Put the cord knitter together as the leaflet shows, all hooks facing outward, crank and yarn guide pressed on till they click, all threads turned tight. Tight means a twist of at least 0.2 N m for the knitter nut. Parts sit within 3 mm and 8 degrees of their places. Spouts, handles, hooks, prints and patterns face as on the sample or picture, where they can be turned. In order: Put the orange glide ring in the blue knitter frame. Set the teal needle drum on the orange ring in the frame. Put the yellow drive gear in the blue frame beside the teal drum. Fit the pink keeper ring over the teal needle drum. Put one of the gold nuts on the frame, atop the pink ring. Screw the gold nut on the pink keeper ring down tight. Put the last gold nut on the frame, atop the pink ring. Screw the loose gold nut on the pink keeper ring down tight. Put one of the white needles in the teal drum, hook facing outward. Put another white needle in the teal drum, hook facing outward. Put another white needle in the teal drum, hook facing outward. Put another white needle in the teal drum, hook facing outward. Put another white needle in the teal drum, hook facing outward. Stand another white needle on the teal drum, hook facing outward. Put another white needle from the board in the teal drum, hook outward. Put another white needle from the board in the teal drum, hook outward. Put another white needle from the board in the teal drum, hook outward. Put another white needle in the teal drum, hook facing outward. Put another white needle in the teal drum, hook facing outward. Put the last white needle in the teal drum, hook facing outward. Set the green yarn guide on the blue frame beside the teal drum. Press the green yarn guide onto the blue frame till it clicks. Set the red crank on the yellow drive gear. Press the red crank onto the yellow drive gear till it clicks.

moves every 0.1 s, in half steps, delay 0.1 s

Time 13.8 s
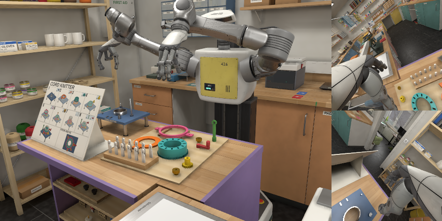C517 R428547610501600500405500533058t513514634i526588635m506589635r490543571e442509686 L506539497500600500544500590104t509510633i525388635m506387635r489387631e601521507

R534498404499534501500t501509500i500489500m500489500e518446372 L595500433501478499500
R533498405500534500500t500504499i500497499m500497499e525454373 L594500434501478499500
R533498405500534500500t500498500i500499500m500499500e532462371 L592498435499480499500
R533498405499534501500t500499500i500498500m500498500e539470372 L592496435499480499500
R533498405499534501500t500502501m500496501e546478376 L592498435500478500500
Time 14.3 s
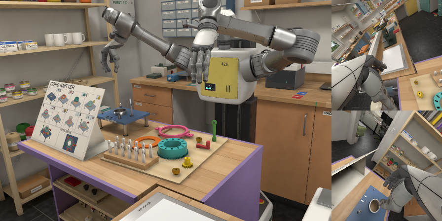C517 R436547584500600501421500561038t514524633i526578635m506578635r490543571e448495653 L531539479500600500526500597104t509510633i525388635m506387635r489387631e621522504

R533500405500534500500t501504500e553484378 L592498435500478500500
R533500405499534499500t500505499i500498500m500498499e560492379 L592498435499480499500
R532498407497534500500t502522494i499489498m500489496r500500497e569498381 L592498435499480499500
R530498408499534501500t500500501i500500501m501500500r499500500e580506381 L591498437500478500500
R529502418499530501500t499495502i500503501r500500501e582514388 L591498437500478500500
